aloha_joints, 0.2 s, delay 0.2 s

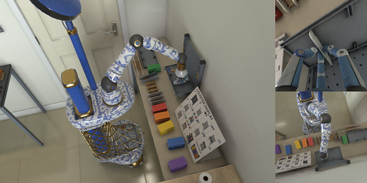R joints -23 44 -40 89 37 55 -54, 598 -24 968, 10 3 -100, 90 43 10, 5, tips 0 -10 145, 12 7 146, -8 4 146. Torso joints 577. Base. Camera 56 -964 2217, 12 60 -79, 95 -29 -8
[-0.409, 0.768, -0.705, 1.559, 0.638, 0.952, -0.946, 0.04, 0.000, -0.010, 0.145, 0.012, 0.007, 0.146, -0.008, 0.004, 0.146, 0.577, 0.000, 0.000, 0.000]

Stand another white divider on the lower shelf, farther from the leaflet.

[-0.409, 0.766, -0.706, 1.558, 0.636, 0.954, -0.944, 0.12, 0.000, -0.016, 0.146, 0.015, 0.009, 0.147, -0.014, 0.008, 0.146, 0.577, 0.000, 0.000, 0.000]
